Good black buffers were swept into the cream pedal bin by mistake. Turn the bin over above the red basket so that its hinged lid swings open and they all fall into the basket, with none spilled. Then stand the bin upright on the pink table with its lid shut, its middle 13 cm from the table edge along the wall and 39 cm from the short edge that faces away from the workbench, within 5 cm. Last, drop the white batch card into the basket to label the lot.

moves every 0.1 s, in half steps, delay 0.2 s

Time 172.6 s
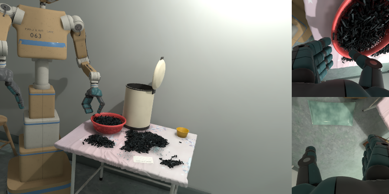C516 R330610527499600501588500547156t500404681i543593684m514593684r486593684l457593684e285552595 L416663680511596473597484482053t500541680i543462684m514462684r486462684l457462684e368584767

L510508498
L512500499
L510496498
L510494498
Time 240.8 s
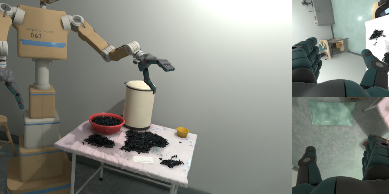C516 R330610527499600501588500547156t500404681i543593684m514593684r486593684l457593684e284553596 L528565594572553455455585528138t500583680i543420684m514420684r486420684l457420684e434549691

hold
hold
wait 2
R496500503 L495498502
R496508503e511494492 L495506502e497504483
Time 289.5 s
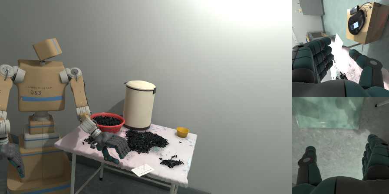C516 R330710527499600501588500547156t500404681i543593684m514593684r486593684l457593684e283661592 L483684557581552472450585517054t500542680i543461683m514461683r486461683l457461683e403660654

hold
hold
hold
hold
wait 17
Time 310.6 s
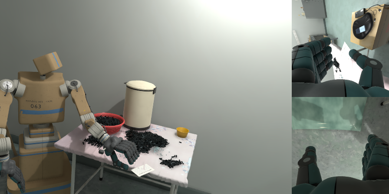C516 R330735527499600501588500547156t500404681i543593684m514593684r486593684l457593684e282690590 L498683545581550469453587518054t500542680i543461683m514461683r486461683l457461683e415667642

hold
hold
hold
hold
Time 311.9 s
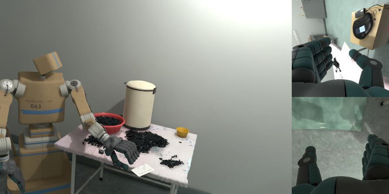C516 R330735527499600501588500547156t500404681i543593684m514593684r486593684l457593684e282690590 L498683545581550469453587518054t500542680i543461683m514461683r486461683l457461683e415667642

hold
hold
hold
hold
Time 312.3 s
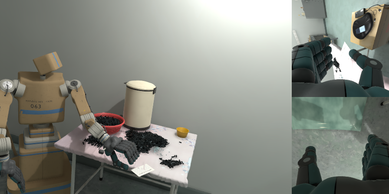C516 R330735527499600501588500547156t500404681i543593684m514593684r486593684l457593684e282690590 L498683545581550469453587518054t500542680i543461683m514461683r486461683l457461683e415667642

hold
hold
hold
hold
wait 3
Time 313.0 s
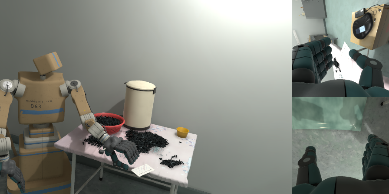C516 R330735527499600501588500547156t500404681i543593684m514593684r486593684l457593684e282690590 L498683545581550469453587518054t500542680i543461683m514461683r486461683l457461683e415667642

hold
L498502499501492507500
L499510497503486512500
L496516500504488511500
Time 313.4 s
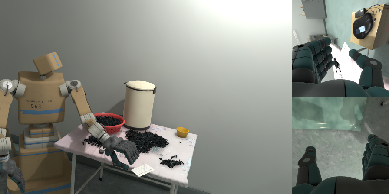C516 R330735527499600501588500547156t500404681i543593684m514593684r486593684l457593684e282690590 L498683545581550469453587518054t500542680i543461683m514461683r486461683l457461683e415667642

L494524508503492508500
L498526510501496507500
L500526509500498504500
L503526512
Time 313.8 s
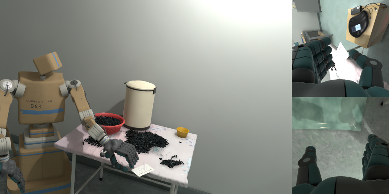C516 R330735527499600501588500547156t500404681i543593684m514593684r486593684l457593684e283690590 L498688544579557477445582516054t500542680i543461683m514461683r486461683l457461683e413659636

L507522514
L514512518
L519502520
L519500520500502500500
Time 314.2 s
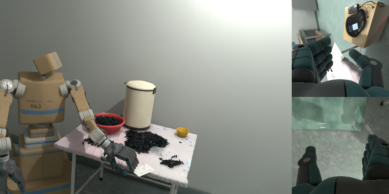C516 R330735527499600501588500547156t500404681i543593684m514593684r486593684l457593684e282690590 L499695546578559478443581516054t500542680i543461683m514461683r486461683l457461683e413659636

L519498520t500497500i500502500m500502500r500502500l500502500
L519496520500502500500t500495500i500505500m500505500r500505500l500505500
L518494517t500496500
L507494512t500494499i500502500m500502500r500502500l500502500
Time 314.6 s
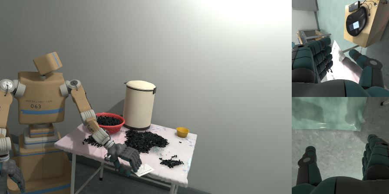C516 R330735527499600501588500547156t500404681i543593684m514593684r486593684l457593684e282690590 L504696549578559478444581516054t500541680i543461683m514461683r486461683l457461683e416660639

Lt500498500i500501500m500501500r500501500l500501500
Lt500494499i500502500m500502500r500502500l500502500
Lt500499500
Lt500496500i500504500m500504500r500504500l500504500
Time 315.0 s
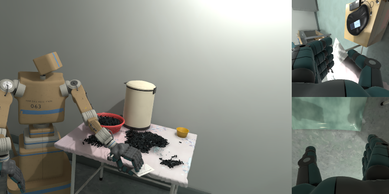C516 R330735527499600501588500547156t500404681i543593684m514593684r486593684l457593684e282690590 L507696550578559477444581517045t500536680i543465683m514465683r486465683l457465683e418660640

Lt500496500i500504500m500504500r500504500l500504500
Li500504500m500504500r500504500l500504500
Lt500496500i500504500m500504500r500504500l500504500
Li500504500m500504500r500504500l500504500
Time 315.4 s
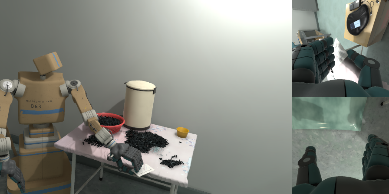C516 R330735527499600501588500547156t500404681i543593684m514593684r486593684l457593684e282690590 L507696550578559477444581517038t500533680i543470683m514470683r486470683l457470683e418660640

Lt500496500i500504500m500504500r500504500l500504500
Li500504500m500504500r500504500l500504500
Lt500497500i500504500m500504500r500504500l500504500
Lt500497500i500504500m500504500r500504500l500504500
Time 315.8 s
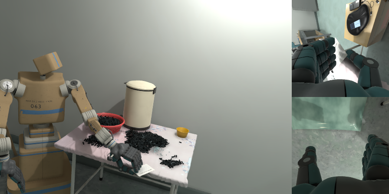C516 R330735527499600501588500547156t500404681i543593684m514593684r486593684l457593684e282690590 L507696550578559477444581517030t500530680i543474683m514474683r486474683l457474683e418660640

Lt500497500i500504500m500504500r500504500l500504500
Lt500497500i500504500m500504500r500504500l500504500
Lt500497500i500504500m500504500r500504500l500504500
Lt500497500i500504500m500504500r500504500l500504500
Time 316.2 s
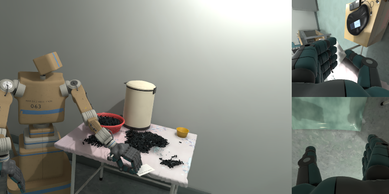C516 R330735527499600501588500547156t500404681i543593684m514593684r486593684l457593684e282690590 L507696550578559477444581517022t500527680i543479683m514479683r486479683l457479683e418660640

Lt500497500i500504500m500504500r500504500l500504500
Lt500497500i500504500m500504500r500504500l500504500
Lt500497500i500504500m500504500r500504500l500504500
Lt500497500i500504500m500504500r500504500l500504500
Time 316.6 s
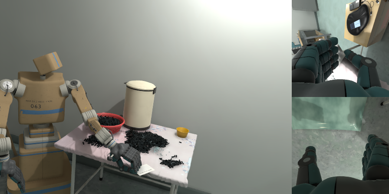C516 R330735527499600501588500547156t500404681i543593684m514593684r486593684l457593684e282690590 L507696550578559477444581517016t500524680i543483683m514483683r486483683l457483683e418660640

Lt500497500i500504500m500504500r500504500l500504500
Lt500497500i500504500m500504500r500504500l500504500
Lt500497501i500504500m500504500r500504500l500504500
Lt500502501i500504500m500499500r500499500l500504500
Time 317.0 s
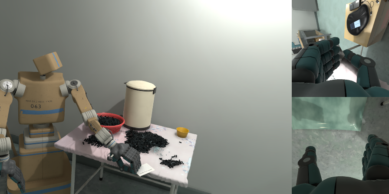C516 R330735527499600501588500547156t500404681i543593684m514593684r486593684l457593684e282690590 L507696550578559477444581517008t500521680i543488683m514488683r486488683l457488683e418660640

Lt500496498i500501499m500501499r500501499l500501499
Lt500486494i500505498m500504498r500504498l500504498
Lt500477489i500508496m500508496r500508496l500508496
Lt500478490i500509496m500509496r500509496l500509496
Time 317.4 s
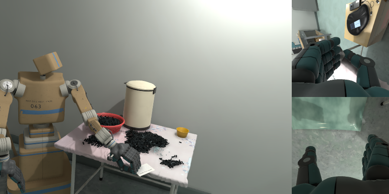C516 R330735527499600501588500547156t500404681i543593684m514593684r486593684l457593684e282690590 L507696550578559477444581517006t500521680i543489683m514489683r486489683l457489683e418660640

Ll500509496
Lm500509496r500509496
L495502506499500502500
hold
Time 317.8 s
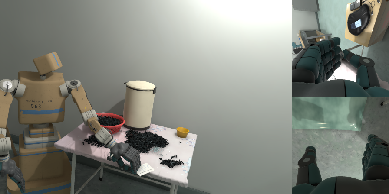C516 R330735527499600501588500547156t500404681i543593684m514593684r486593684l457593684e282690590 L507695550578558477445582517001t500517678i543490683m514490683r486490683l457490683e418660640

hold
hold
hold
hold
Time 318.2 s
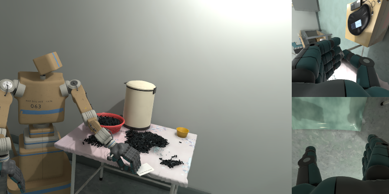C516 R330735527499600501588500547156t500404681i543593684m514593684r486593684l457593684e282690590 L507696550579557477445582517001t500517678i543490683m514490683r486490683l457490683e417661640

hold
hold
hold
hold
hold
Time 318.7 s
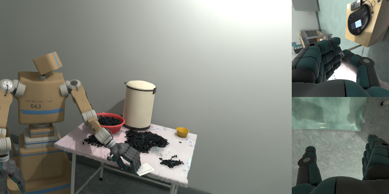C516 R330735527499600501588500547156t500404681i543593684m514593684r486593684l457593684e282690590 L507696550579557477445582517001t500517678i543490683m514490683r486490683l457490683e417661640

hold
hold
hold
hold
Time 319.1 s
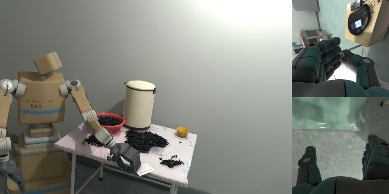C516 R330735527499600501588500547156t500404681i543593684m514593684r486593684l457593684e282690590 L507696550579557477445582517001t500517678i543490683m514490683r486490683l457490683e417661640

hold
hold
hold
hold
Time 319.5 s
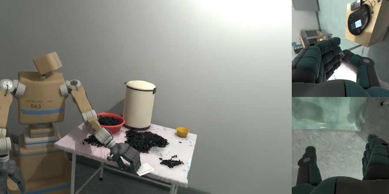C516 R330735527499600501588500547156t500404681i543593684m514593684r486593684l457593684e282690590 L507696550579557477445582517001t500517678i543490683m514490683r486490683l457490683e417661640

hold
hold
hold
hold
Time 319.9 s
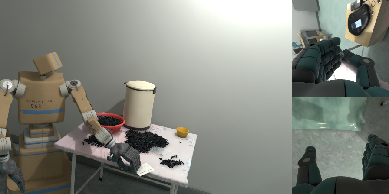C516 R330735527499600501588500547156t500404681i543593684m514593684r486593684l457593684e282690590 L507696550579557477445582517001t500517678i543490683m514490683r486490683l457490683e417661640

hold
hold
hold
hold
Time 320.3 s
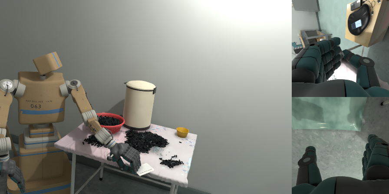C516 R330735527499600501588500547156t500404681i543593684m514593684r486593684l457593684e282690590 L507696550579557477445582517001t500517678i543490683m514490683r486490683l457490683e417661640

hold
hold
hold
hold
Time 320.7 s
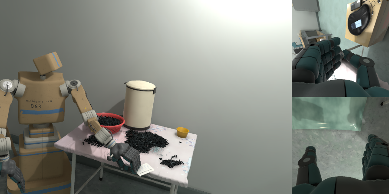C516 R330735527499600501588500547156t500404681i543593684m514593684r486593684l457593684e282690590 L507696550579557477445582517001t500517678i543490683m514490683r486490683l457490683e417661640

hold
hold
hold
hold
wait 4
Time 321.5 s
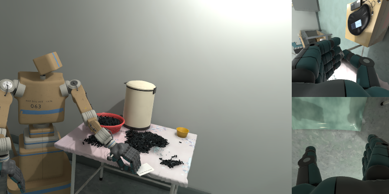C516 R330735527499600501588500547156t500404681i543593684m514593684r486593684l457593684e282690590 L507696550579557477445582517001t500517678i543490683m514490683r486490683l457490683e417661640

hold
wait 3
Lt500482492m500510496l500509496
hold
hold
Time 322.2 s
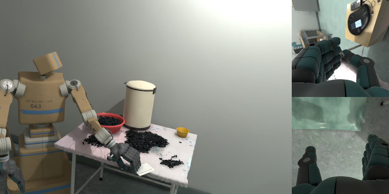C516 R330735527499600501588500547156t500404681i543593684m514593684r486593684l457593684e282690590 L507696550579557477445582517001t500517678i543490683m514490683r486490683l457490683e417661640

hold
hold
hold
hold
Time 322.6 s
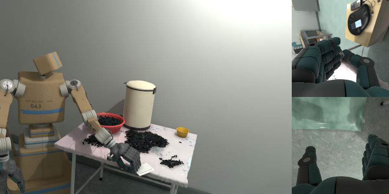C516 R330735527499600501588500547156t500404681i543593684m514593684r486593684l457593684e282690590 L507696550579557477445582517001t500517678i543490683m514490683r486490683l457490682e417661640

hold
hold
hold
L494484504
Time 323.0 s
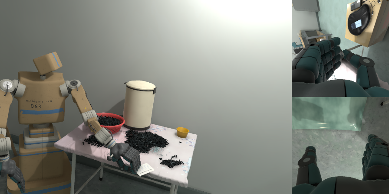C516 R330735527499600501588500547156t500404681i543593684m514593684r486593684l457593684e282690590 L507696550579557477445582517001t500517678i543490683m514490683r486490683l457490682e417661640

L492468503499500502500
L489456499498500499500
L486452498498500499500
L482444496498502499500r500510496l500510496
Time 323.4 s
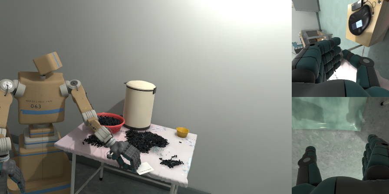C516 R330735527499600501588500547156t500404681i543593684m514593684r486593684l457593684e282690590 L506692550579557477445582517000t500516678i543490682m514490682r486490682l457490682e418661640

L478438496497502496500
L473434496498502495500t500487495i500508497m500510496r500510496l500510496
L467430496498502495500
L464424496498502495500
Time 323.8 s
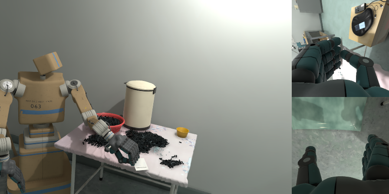C516 R330735527499600501588500547156t500404681i543593684m514593684r486593684l457593684e282690590 L502680548580555475448584516000t500513676i543491682m514491682r486491682l457491682e417660640

L462424500498504495500
L460424506
L458428514499502497500
L457428517499502497500
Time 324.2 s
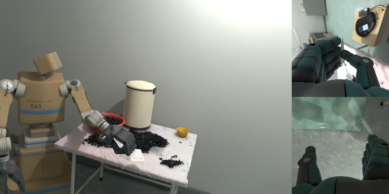C516 R330735527499600501588500547156t500404681i543593684m514593684r486593684l457593684e282690590 L495664547581551472451586516000t500513677i543492682m514492682r486492682l457492682e416660639

L458438520499502497500
L474460514
L493486506
hold
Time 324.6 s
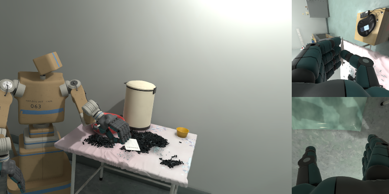C516 R330735527499600501588500547156t500404681i543593684m514593684r486593684l457593684e283690590 L486652550581550470453587517000t500513677i543492682m514492682r486492682l457492682e415661638

L499496502
hold
hold
hold
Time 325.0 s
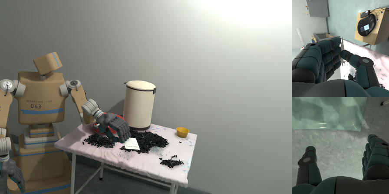C516 R330735527499600501588500547156t500404681i543593684m514593684r486593684l457593684e283690590 L485650550581550470453587517000t500513677i543492682m514492682r486492682l457492682e415661638

L499494502t500489496m500510495r500510495l500510495
hold
hold
hold
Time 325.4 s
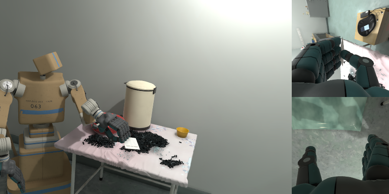C516 R330735527499600501588500547156t500404681i543593684m514593684r486593684l457593684e282690590 L485650550581550470453587517000t500513677i543492682m514492682r486492682l457492682e414661638

hold
hold
hold
hold
hold
